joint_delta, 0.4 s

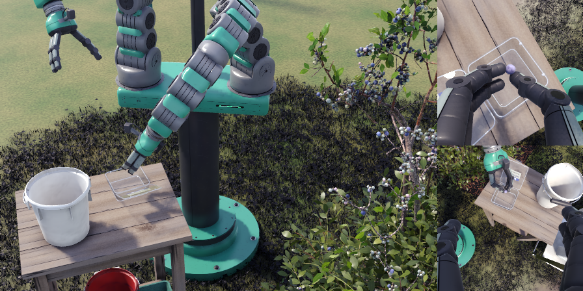R joints 18 -2 16 26 3 21 10, 501 -273 364, 45 46 -77, 82 -56 14, 126, tips 0 -75 146, 12 74 147, -12 74 147. L joints -47 12 29 17 -10 20 3, 628 -108 91, -5 -56 -83, -100 8 0, 4, tips 0 8 145, 12 -13 147, -12 -14 146. Camera 1993 322 1149, -81 -10 -58, -12 99 0

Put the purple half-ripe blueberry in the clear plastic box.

L504504492499518500489496t500498499i500505498m500500500
